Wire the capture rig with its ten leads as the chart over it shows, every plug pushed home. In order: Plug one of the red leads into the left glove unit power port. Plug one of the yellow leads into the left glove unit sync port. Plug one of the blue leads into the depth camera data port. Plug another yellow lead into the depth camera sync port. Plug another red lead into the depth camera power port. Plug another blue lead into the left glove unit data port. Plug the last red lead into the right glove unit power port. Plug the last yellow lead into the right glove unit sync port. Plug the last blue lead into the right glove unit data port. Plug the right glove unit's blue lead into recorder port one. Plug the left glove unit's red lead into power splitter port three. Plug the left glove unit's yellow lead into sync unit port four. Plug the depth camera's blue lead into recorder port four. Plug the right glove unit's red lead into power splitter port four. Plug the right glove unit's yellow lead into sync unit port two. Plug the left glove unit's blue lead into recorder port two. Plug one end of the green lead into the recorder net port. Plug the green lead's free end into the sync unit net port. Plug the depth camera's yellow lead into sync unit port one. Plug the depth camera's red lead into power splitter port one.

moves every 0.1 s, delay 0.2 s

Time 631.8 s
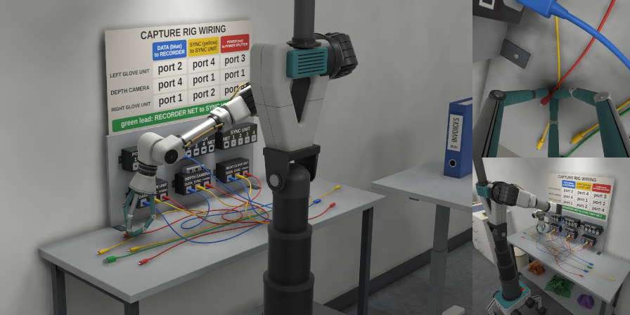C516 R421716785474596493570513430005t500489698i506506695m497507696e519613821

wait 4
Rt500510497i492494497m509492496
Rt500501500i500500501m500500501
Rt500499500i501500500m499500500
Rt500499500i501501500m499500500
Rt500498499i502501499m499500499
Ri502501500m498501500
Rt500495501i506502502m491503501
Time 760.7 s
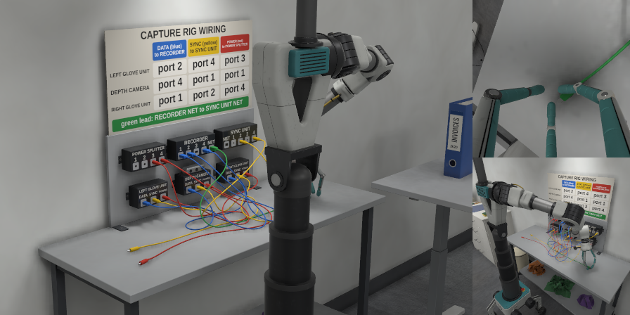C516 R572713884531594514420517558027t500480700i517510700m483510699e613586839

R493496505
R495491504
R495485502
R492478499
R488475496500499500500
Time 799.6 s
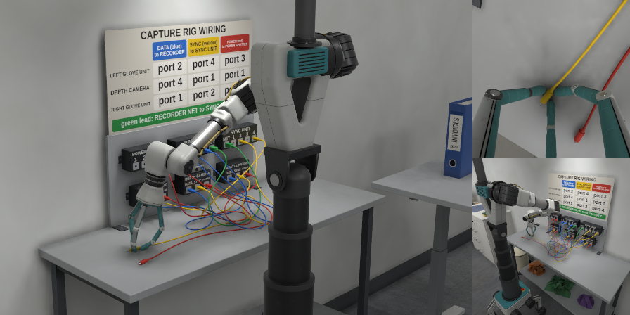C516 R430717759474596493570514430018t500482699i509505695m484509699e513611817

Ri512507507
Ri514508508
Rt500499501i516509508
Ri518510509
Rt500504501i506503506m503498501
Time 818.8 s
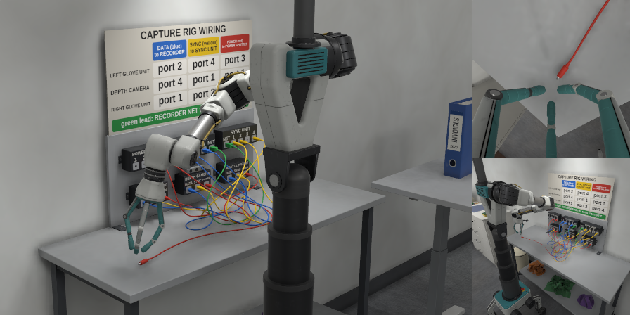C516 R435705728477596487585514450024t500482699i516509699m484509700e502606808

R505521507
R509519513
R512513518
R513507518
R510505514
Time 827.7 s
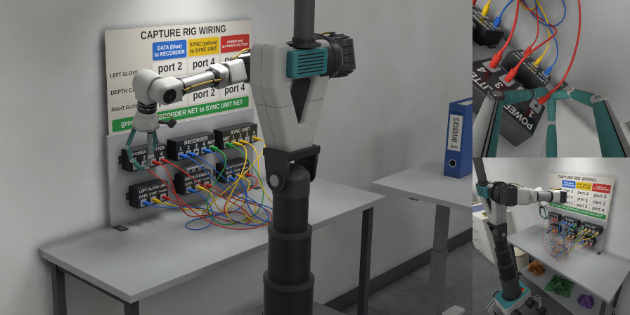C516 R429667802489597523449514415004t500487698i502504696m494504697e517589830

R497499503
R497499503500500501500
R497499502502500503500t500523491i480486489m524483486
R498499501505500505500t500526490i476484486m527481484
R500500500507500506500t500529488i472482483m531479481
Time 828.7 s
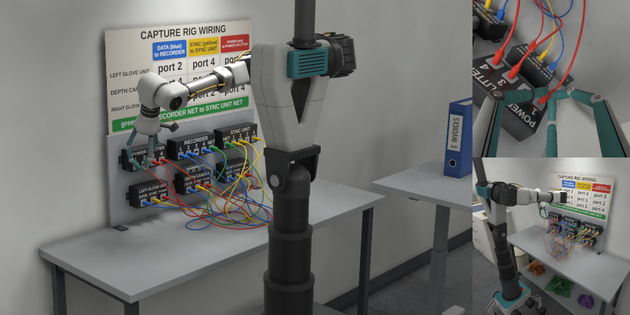C516 R428667804481593530448516416003t500488698i503504696m495505697e519590831

hold
hold
R496498503
R495497504
R493497506
R492496507
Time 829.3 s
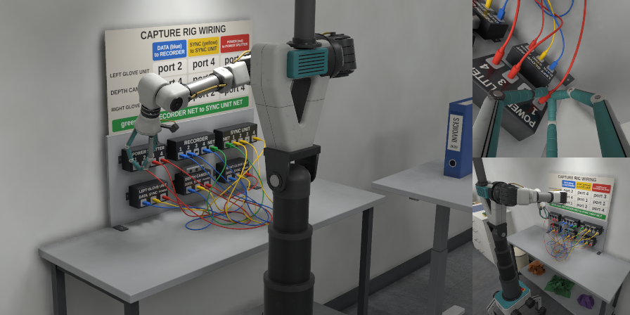C516 R428667804480593531448517416003t500488698i503504696m495505697e519590831

R491496509
R490496509
Rt500530487m531479481
hold
R497498502
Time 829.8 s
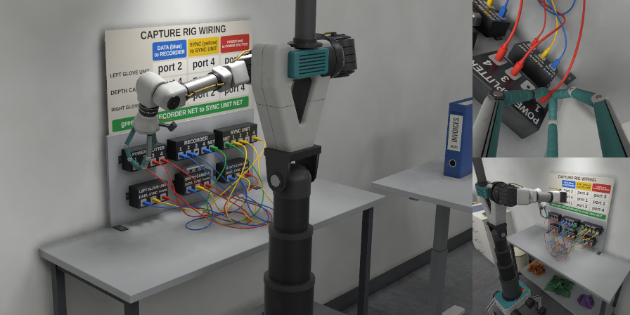C516 R426667805481593530448517416004t500488697i505505696m497505696e518590830

R500499498
R501499498
hold
R500499498
hold
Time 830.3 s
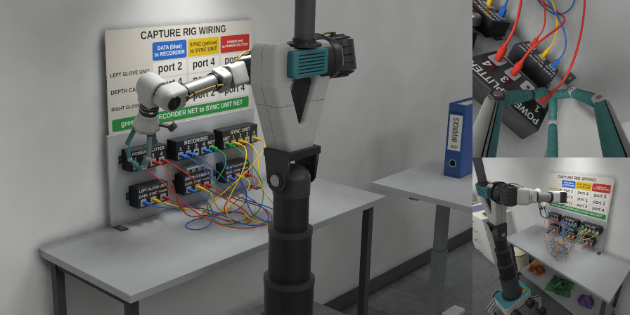C516 R426667805480593531447517417004t500488697i504505696m496506697e518590830

hold
R500499498t500515495i485489493m517489492
R501499497t500501500i500500501m501500500
Rt500499500i501500500m499500500
R502499496t500499500i501501500m499501500e502496502
R503498496t500499499i502500499m499500499
R503496496t500499499i503501499m499501499
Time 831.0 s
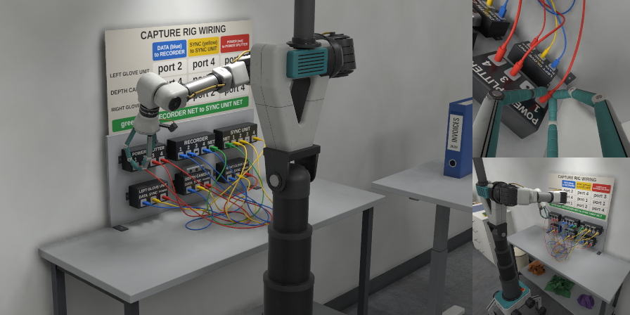C516 R427667805480593531447517417009t500485698i505507696m494507698e518590830

R504493495t500494500i509503501m492503500
R505490494t500494502i510503503m491503502
R504491495t500497502m492502502
Ri504501502
Rm498501501
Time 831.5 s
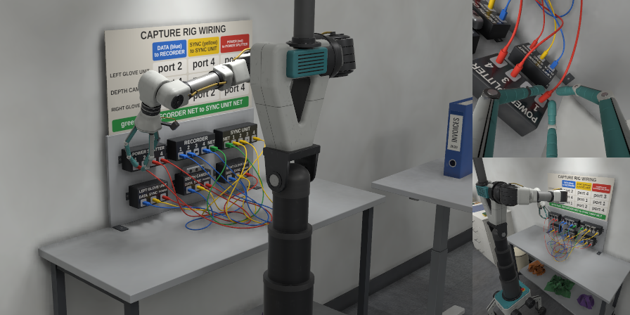C516 R428664803480593531447517417025t500479699i515510698m485510699e519588831

Rt500499500m498501500
Rt500499500i501500500
Rm499500500
R503495495t500495500i505503500m495502500
R508488490t500489500i510506500m491505500
R515480483t500485500i514508500m487508500
R522475478t500489500m490506500
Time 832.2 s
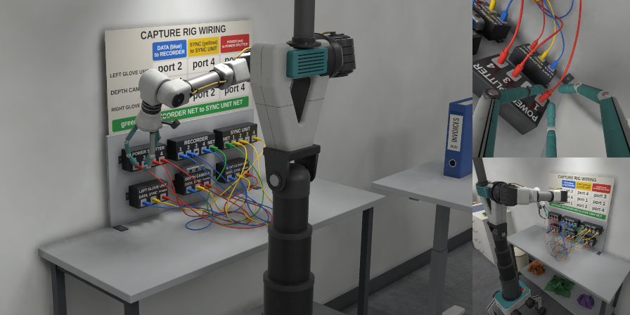C516 R429663803480593531447517417035t500476699i520512699m479512699e519588831

R526473473
R530472470i502501500
R529472470
R527475472
R523480476e498484501
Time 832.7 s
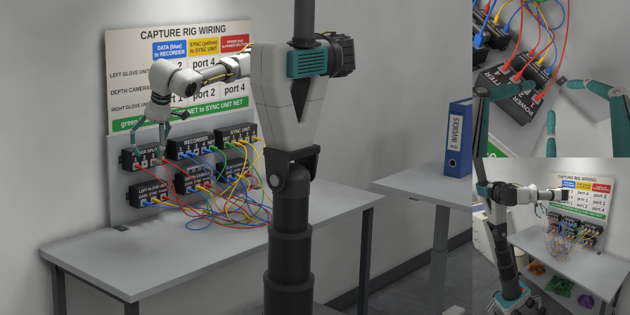C516 R439653793479593531447516417062t500463699i532519699m468519699e520584833

R519484480e498478501
R513488485e498477501
Re500486501
hold
hold
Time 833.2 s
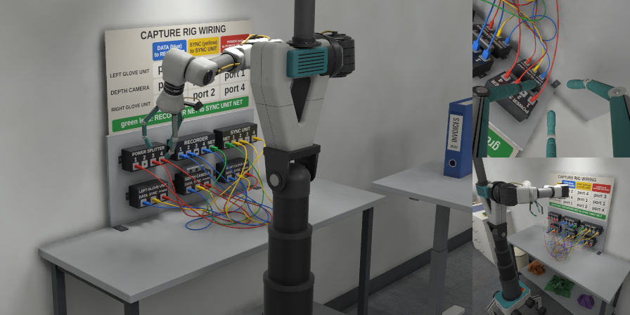C516 R448645785479593531447517417062t500463699i533519699m468519699e519576833

hold
hold
hold
hold
hold
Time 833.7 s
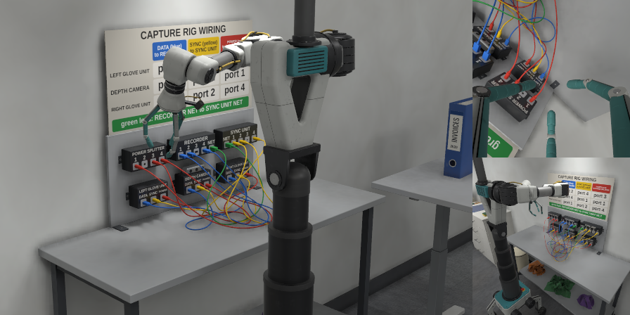C516 R448645784480593531447517417062t500463699i533519699m468519699e519576833

hold
hold
hold
hold
hold
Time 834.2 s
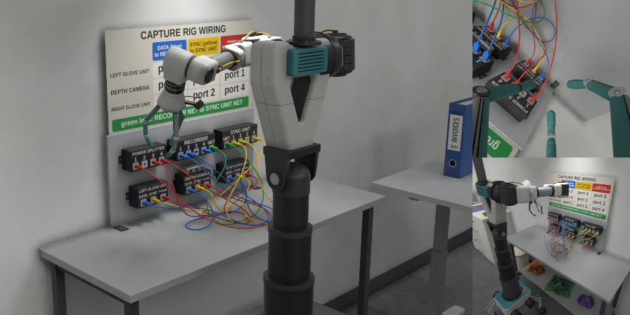C516 R448645784480593531447517417062t500463699i533519699m468519699e519576833

done
